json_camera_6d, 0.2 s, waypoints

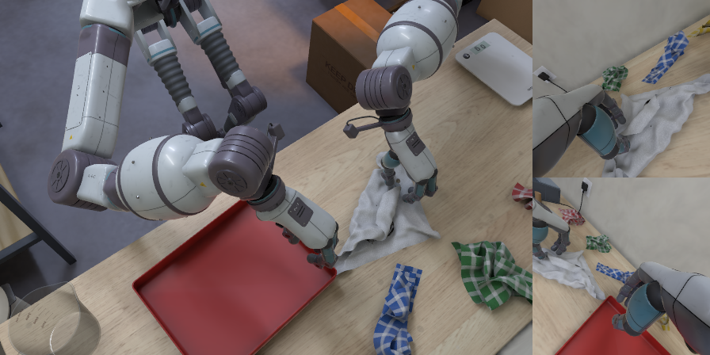R 73 124 864, 1 50 87, 84 46 -27, 27, tips 22 34 153, 30 81 154, 6 82 154. L 298 21 1031, 1 50 86, -74 -58 34, 30, tips 21 -33 153, 30 -83 155, 6 -83 155. Base. Camera 1790, 0 -50 -87
{"right": {"position": [0.073, 0.124, 0.864], "rotation": [0.537, -0.734, 0.417, 0.844, 0.463, -0.272], "gripper": 0.027, "thumb": [0.022, 0.034, 0.153], "index": [0.030, 0.081, 0.154], "middle": [0.006, 0.082, 0.154]}, "left": {"position": [0.298, 0.021, 1.031], "rotation": [-0.672, 0.642, -0.370, -0.741, -0.578, 0.342], "gripper": 0.030, "thumb": [0.021, -0.033, 0.153], "index": [0.030, -0.083, 0.155], "middle": [0.006, -0.083, 0.155]}, "base": [0.000, 0.000, 0.000]}

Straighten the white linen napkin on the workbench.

{"right": {"position": [0.074, 0.124, 0.864], "rotation": [0.537, -0.734, 0.417, 0.844, 0.463, -0.272], "gripper": 0.027, "thumb": [0.021, 0.034, 0.153], "index": [0.030, 0.081, 0.154], "middle": [0.006, 0.082, 0.154]}, "left": {"position": [0.298, 0.024, 1.034], "rotation": [-0.672, 0.641, -0.371, -0.740, -0.577, 0.344], "gripper": 0.030, "thumb": [0.021, -0.033, 0.153], "index": [0.030, -0.083, 0.154], "middle": [0.006, -0.084, 0.154]}, "base": [0.000, 0.000, 0.000]}
